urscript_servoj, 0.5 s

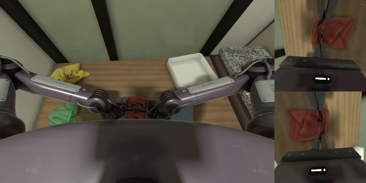R joints 69 36 -118 129 -41 -62 68, 313 -46 102, 45 20 -87, 89 -5 45, 7. L joints 74 40 -122 130 -31 -57 55, 319 51 105, 43 -25 -87, -89 4 -45, 3. Torso joints 814. Base. Head 0 64. Camera 116 0 724, 43 0 -90, 0 -100 0
servoj([1.2118, 0.6239, -2.0551, 2.2451, -0.7147, -1.0890, 1.1951]) # right
rq_move(240) # right
servoj([1.2833, 0.6905, -2.1311, 2.2638, -0.5372, -0.9980, 0.9600]) # left
rq_move(249) # left
set_torso([0.814])
set_base([0.000, 0.000, 0.0000])
set_head([0.0015, 1.1179])

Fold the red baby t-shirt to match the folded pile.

servoj([1.2864, 0.4328, -2.3830, 2.2147, -0.3284, -1.2375, 1.1338]) # right
rq_move(237) # right
servoj([1.3442, 0.5141, -2.4973, 2.2410, 0.0187, -1.1326, 0.7426]) # left
rq_move(255) # left
